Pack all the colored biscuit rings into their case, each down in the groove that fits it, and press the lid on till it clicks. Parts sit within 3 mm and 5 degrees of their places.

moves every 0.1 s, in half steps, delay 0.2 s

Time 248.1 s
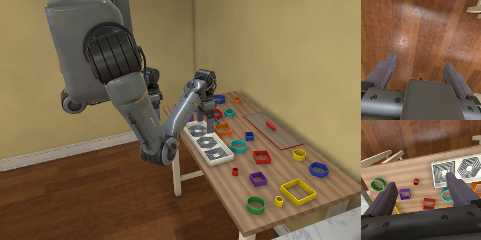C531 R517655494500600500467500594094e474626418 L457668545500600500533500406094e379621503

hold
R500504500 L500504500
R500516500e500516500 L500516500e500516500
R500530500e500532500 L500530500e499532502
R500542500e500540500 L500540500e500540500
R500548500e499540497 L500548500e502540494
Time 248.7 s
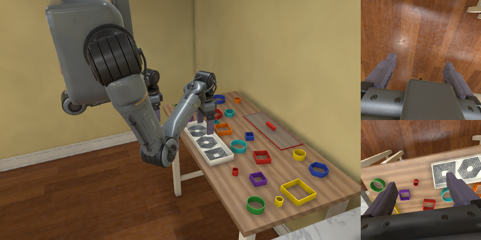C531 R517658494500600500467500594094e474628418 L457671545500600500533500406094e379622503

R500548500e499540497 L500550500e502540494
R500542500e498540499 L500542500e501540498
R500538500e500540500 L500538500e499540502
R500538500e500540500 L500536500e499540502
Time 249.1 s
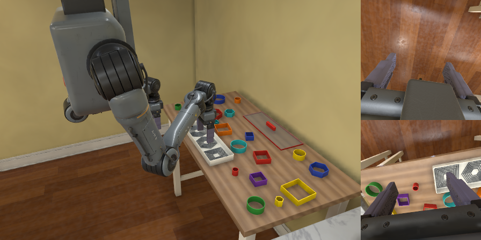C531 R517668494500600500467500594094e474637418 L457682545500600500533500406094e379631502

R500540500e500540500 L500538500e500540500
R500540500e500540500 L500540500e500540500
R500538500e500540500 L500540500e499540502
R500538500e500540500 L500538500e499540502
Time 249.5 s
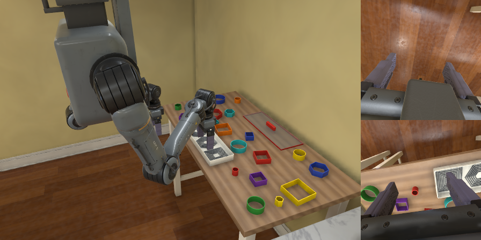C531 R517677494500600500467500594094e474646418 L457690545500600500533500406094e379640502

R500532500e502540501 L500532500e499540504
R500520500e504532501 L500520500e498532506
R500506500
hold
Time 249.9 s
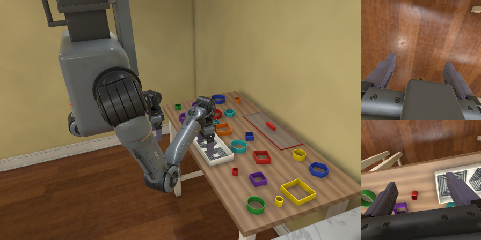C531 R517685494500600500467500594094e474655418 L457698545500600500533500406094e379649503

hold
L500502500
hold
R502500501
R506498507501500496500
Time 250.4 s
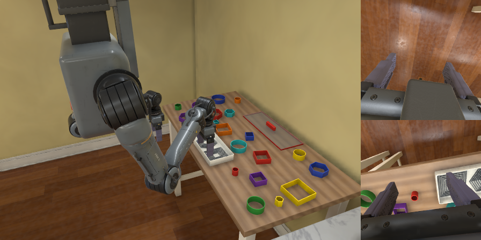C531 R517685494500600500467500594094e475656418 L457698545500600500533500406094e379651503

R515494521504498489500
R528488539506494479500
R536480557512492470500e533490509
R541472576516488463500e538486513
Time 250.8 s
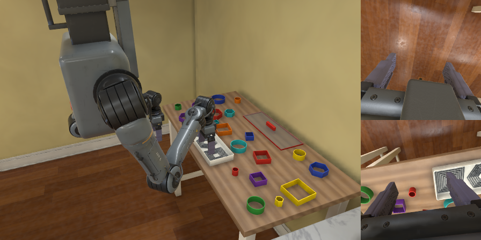C531 R519684497506600502466500594094e476656418 L457698545500600500533500406094e379651503

R539466592521484461500
R532462605528480461500
R521460613532474463500
R503464615533468465500e572460513
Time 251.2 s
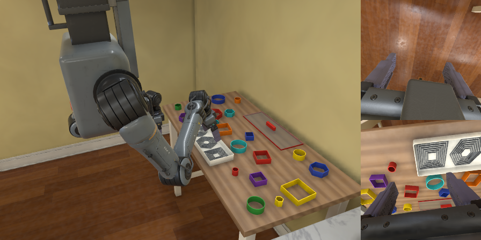C531 R528677515532593517456498590094e486652421 L457698545500600500533500406094e379651503

R484476608530462473500e581450512
R470496589525458484500e577444511
R460518566517456496500e572440508
R459542534504456506500e570434508
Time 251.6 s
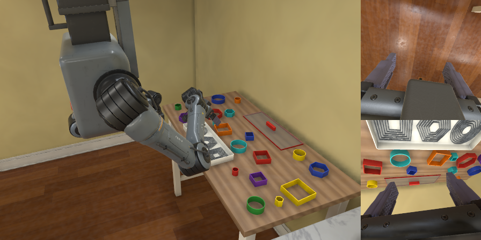C531 R527671539544576547434492575094e502643424 L457698545500600500533500406094e379651503

R471560497492462514500e568430507
R488572459481470521500e562426505
R507576426469480525500e557424503
R528568399462492526500e551424502
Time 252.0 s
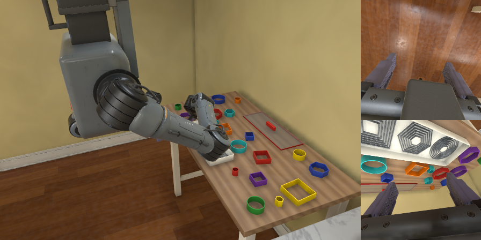C531 R519681544524578558416487552094e517629427 L457698545500600500533500406094e379651503

R545554382456504524500e542428501
R556536376455514521500e536428501
R559518379459520518500e530434501
R557504387461522513500e523442502
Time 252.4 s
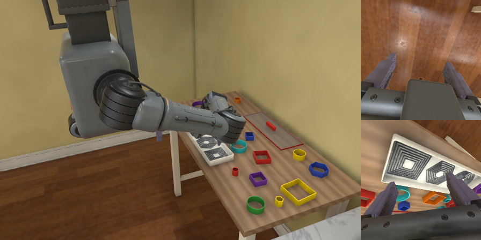C531 R527695521507594533416487554094e528613426 L457698545500600500533500406094e379651503

R548494403466522510500e516452502
R538490425474520507500e511464500
R527490446481516504500e507474498
R515494472490508503500e504486501
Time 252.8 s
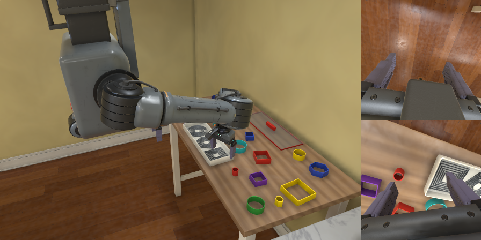C531 R539695498501600507428496569094e534600426 L457698545500600500533500406094e379651503

hold
hold
hold
hold
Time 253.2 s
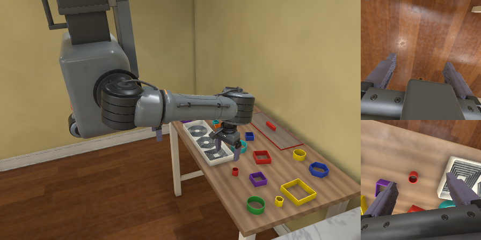C531 R542694493500600500431500573094e535597426 L457698545500600500533500406094e379651503

R511518498500498500460
R524538499498494499460
R533558498498490499460
R539568498500488500500
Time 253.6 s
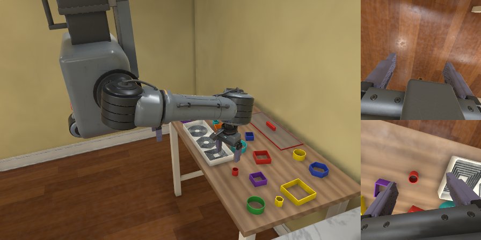C531 R543697493500600500430500572094e535597426 L457698545500600500533500406094e379651503

R536558497501490498500
R526538499501494498460
R515520499500496500472
hold
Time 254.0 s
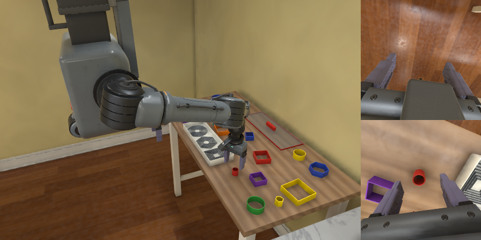C531 R551709492500600499425501566064e530604432 L457698545500600500533500406094e379651503

hold
hold
R500510500
R500522500
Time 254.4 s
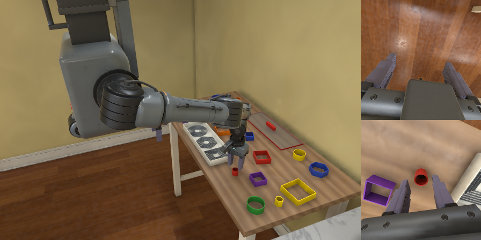C531 R552711492500600499424500565043e529605434 L457698545500600500533500406094e379651503

R498526499
R499524502
R502524501
R502522501501500498483
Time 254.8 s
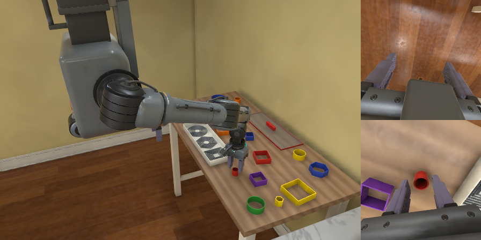C531 R552716492500600499424500565043e527607435 L457698545500600500533500406094e379651503

R500516500
R500508500
hold
hold
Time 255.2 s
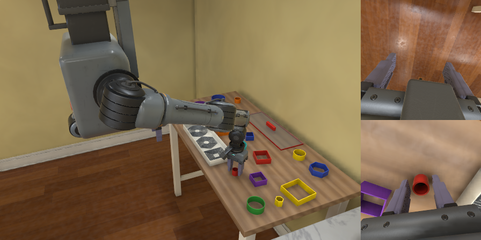C531 R552720492501600500424501565043e524610437 L457698545500600500533500406094e379651503

hold
hold
R500500500500500500497
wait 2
R500482500
R500462500
R502444501e529460479
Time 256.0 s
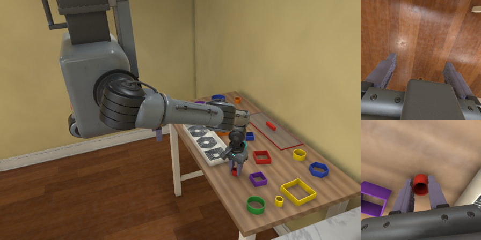C531 R552720492501600500424501565029e524610437 L457698545500600500533500406094e379651503

R500436500
R500444500
R498462499
R498482499
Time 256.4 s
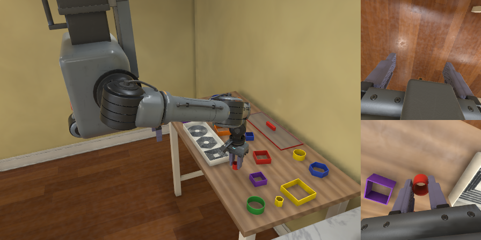C531 R552708492501600500424501565029e530603432 L457698545500600500533500406094e379651503

R500494500
hold
hold
hold
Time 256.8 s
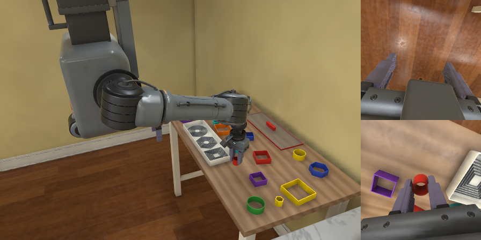C531 R552703492501600500424501565029e532600430 L457698545500600500533500406094e379651503

B502501506
B506504517
B510507528
B514510539
B518512549
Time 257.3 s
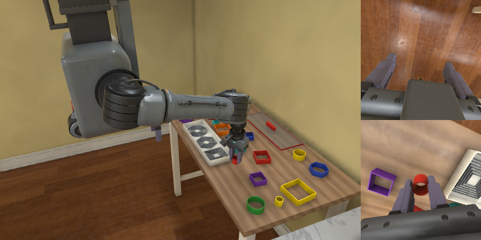C531 R552703496501600500423501563029e533600434 L455698546500600500535500406094e378651503

B520515557
B522517565
B524518570
B526519574
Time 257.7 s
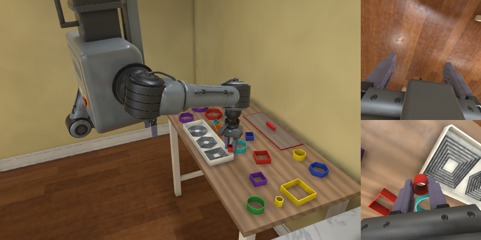C531 R550703521501600500414501552029e540600457 L447698557500600500548500412094e377651503

B526519575
B526519575
B525519573
B524518570
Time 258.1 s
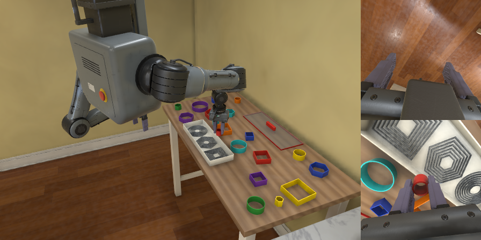C531 R538703559501600500405501531029e543600494 L430698571500600500567500426094e374651502

B522516565
B520514557
B517512549
B514510539
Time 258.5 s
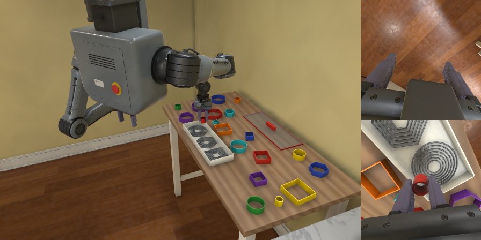C531 R519703592501600500400501509029e538600529 L411698580500600500581500442094e371651500

B510507528
B506504517
hold
hold
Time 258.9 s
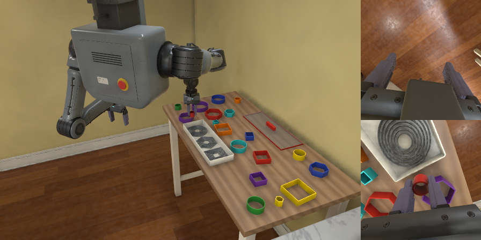C531 R505703609501600500400501497029e532600549 L399698583500600500588500453094e370651499

hold
hold
hold
hold
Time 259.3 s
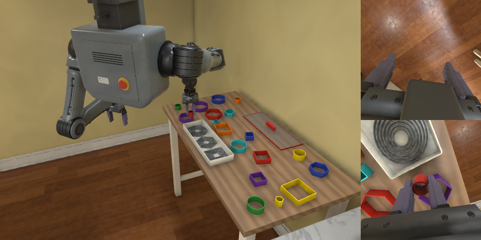C531 R504703609501600500400501496029e531600551 L398698583500600500589500453094e370651499

R501500496500498500500
R509504478500492500500
R519510456500484500500
R531516431500476500500
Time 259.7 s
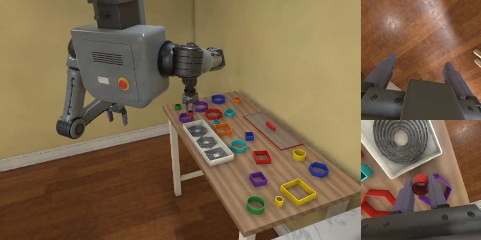C531 R504703609501600500400501495029e532600550 L398698583500600500589500453094e370651499

R534518417500472500500
R527516429500474500500
R519510450500482500500
R509504476499490502500
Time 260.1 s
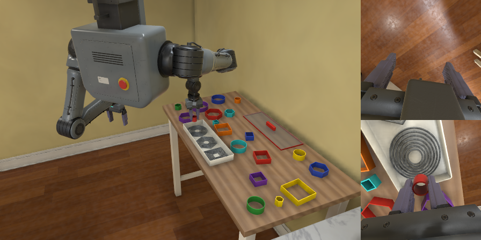C531 R510706595501600501402501479029e546600543 L398698583500600500589500453094e370651499

R503502493
R500500500498500499500
hold
hold
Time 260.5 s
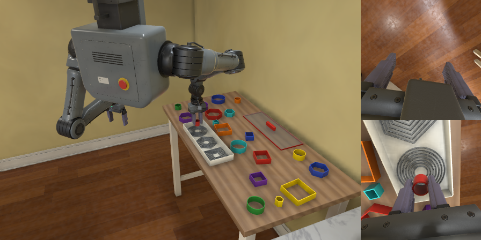C531 R512708589500600501405500470029e551600539 L398698583500600500589500454094e370651499

R502518501
R502536501e488514504
R498540499
R497536501
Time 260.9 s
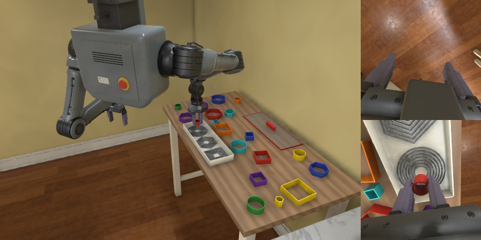C531 R512709589501600500405501470029e550601539 L398698583500600500589500453094e370651499

R502530501
R502522501501500498509
hold
hold
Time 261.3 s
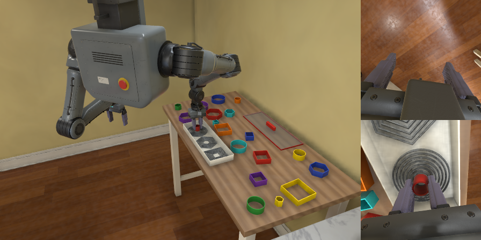C531 R512717589501600500405501470029e547605540 L398698583500600500589500453094e370651499

hold
R500500500
hold
hold
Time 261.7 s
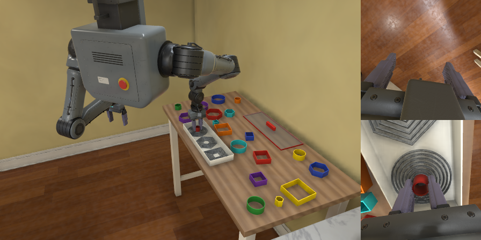C531 R512719589501600500405501470029e546606540 L398698583500600500589500453094e370651499

hold
R500476500
R504452501
R525442514500498500500
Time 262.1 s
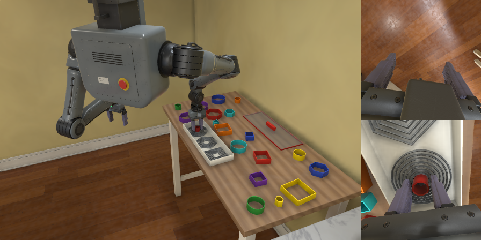C531 R512718589501600500405501470038e546606540 L398698583500600500589500453094e370651499

R546446524499496502505
R565472536499494502500e509474504
R581504544500494500500e495488509
R585518546500494500500
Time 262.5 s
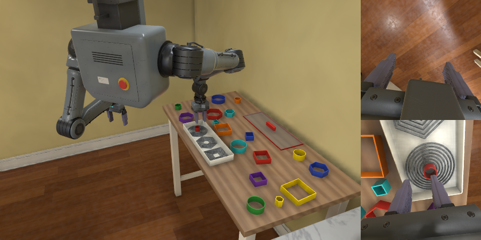C531 R519706593501600500405501468038e551599539 L398698583500600500589500453094e370651499

R583518545500494500500
R565514536500494500500
R544510524
R521506512502498501500
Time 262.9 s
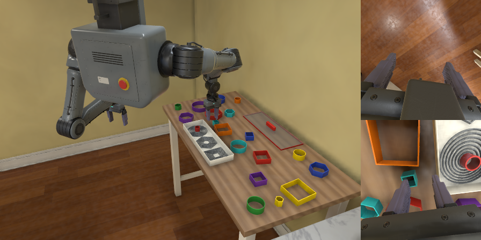C531 R538710603500600500407500463043e548599542 L398698583500600500589500453094e370651499

hold
R503500499501500498500
R500500500
R500502500
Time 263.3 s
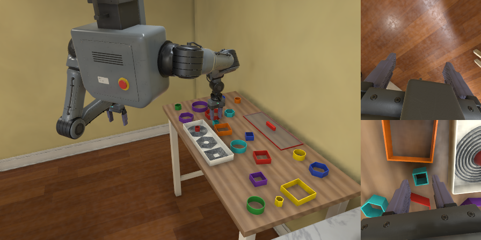C531 R542711605500600500408500462043e545600543 L398698583500600500589500453094e370651499

R500512500
R500522500
R498526499
R500526500
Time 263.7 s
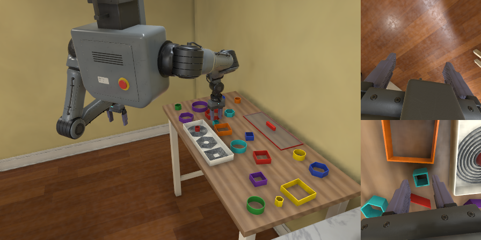C531 R542713605501600500408501462043e545601543 L398698583500600500589500453094e370651499

R500524500
R500522500500500500483
R500514500
R500508500
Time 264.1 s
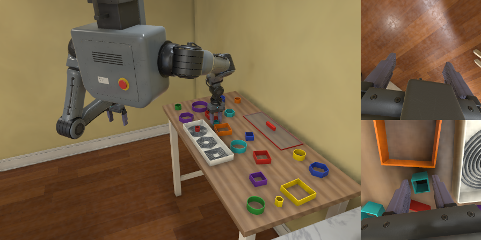C531 R542718605501600500408501462043e541605544 L398698583500600500589500453094e370651499

hold
hold
hold
hold
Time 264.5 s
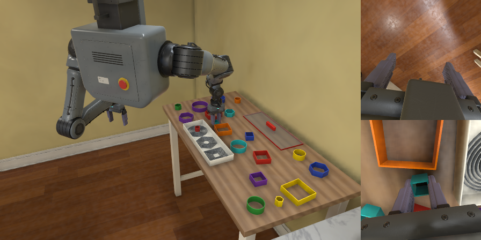C531 R542720605501600500408501462030e539607544 L398698583500600500589500453094e370651499

hold
R500474500
R500446500
R501424492e554440487
R497418473e565434476
R493444441e573452455
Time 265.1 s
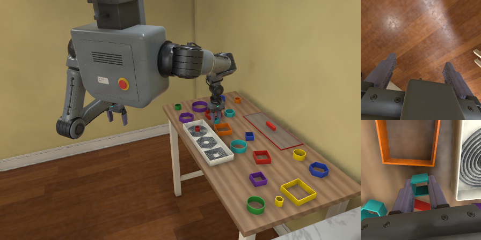C531 R542714605501600501408501462029e544603543 L398698583500600500589500453094e370651499

R490478410497502501500e576476437
R487498394e570488430
R487502396499502502500e558496434
R487506396e549500435
